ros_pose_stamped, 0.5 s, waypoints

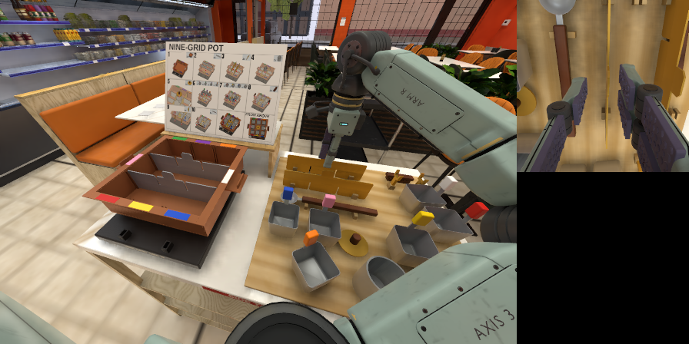R 677 -10 1053, 0 1 -100, 99 12 0, 30. Base. Camera 235 30 1342, 71 27 -65, 36 -93 0
pose: {position: {x: 0.6773, y: -0.0104, z: 1.0532}, orientation: {x: -0.664, y: -0.747, z: -0.001, w: 0.003}}
gripper: {position: 0.0300}
base: {forward: 0.0000, left: 0.0000, turn_left: 0.000}

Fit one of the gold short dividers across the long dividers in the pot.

pose: {position: {x: 0.6856, y: -0.0264, z: 1.0452}, orientation: {x: -0.665, y: -0.747, z: -0.001, w: -0.002}}
base: {forward: 0.0000, left: 0.0001, turn_left: 0.000}
